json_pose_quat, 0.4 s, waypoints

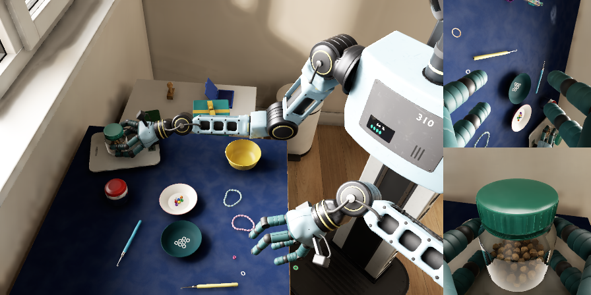R 521 -646 51, 82 -52 -25, -53 -85 1, 60, tips 19 -37 131, 19 39 131, -19 38 131, -19 -38 131. L 474 -30 203, 59 -38 -71, 57 -42 71, 56, tips 19 36 130, 19 -36 131, -19 -36 131, -19 36 131. Camera 802 208 945, -43 -52 -74, -77 63 1
{"right": {"position": [0.521, -0.646, 0.051], "rotation": [0.173, 0.761, -0.217, 0.586], "gripper": 0.060, "thumb": [0.019, -0.037, 0.131], "index": [0.019, 0.039, 0.131], "middle": [-0.019, 0.038, 0.131], "ring": [-0.019, -0.038, 0.131]}, "left": {"position": [0.474, -0.030, 0.203], "rotation": [0.332, 0.822, 0.423, 0.190], "gripper": 0.056, "thumb": [0.019, 0.036, 0.130], "index": [0.019, -0.036, 0.131], "middle": [-0.019, -0.036, 0.131], "ring": [-0.019, 0.036, 0.131]}}

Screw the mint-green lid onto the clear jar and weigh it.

{"right": {"position": [0.521, -0.646, 0.049], "rotation": [0.174, 0.762, -0.216, 0.585], "gripper": 0.071, "thumb": [0.018, -0.046, 0.131], "index": [0.019, 0.047, 0.131], "middle": [-0.019, 0.046, 0.131], "ring": [-0.019, -0.046, 0.131]}, "left": {"thumb": [0.019, 0.037, 0.130], "ring": [-0.019, 0.037, 0.131]}}
